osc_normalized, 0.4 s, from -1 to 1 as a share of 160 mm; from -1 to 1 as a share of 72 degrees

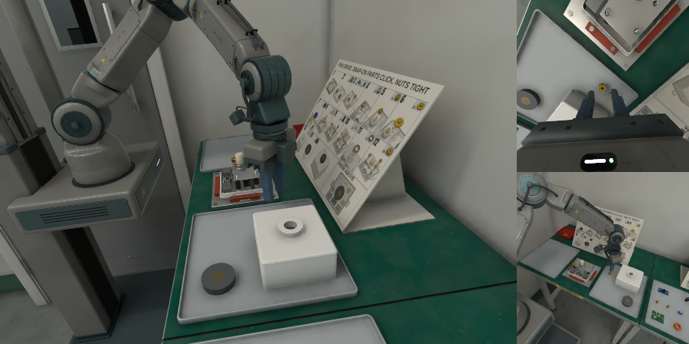R 507 -258 68, 0 -1 -100, 70 71 0, 30. Base. Camera 447 -750 376, 6 88 -47, 99 -11 -9

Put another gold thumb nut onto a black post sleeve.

[0.014, -0.033, -0.147, 0.001, 0.004, 0.495, 0.45, 0.000, 0.000, 0.000]
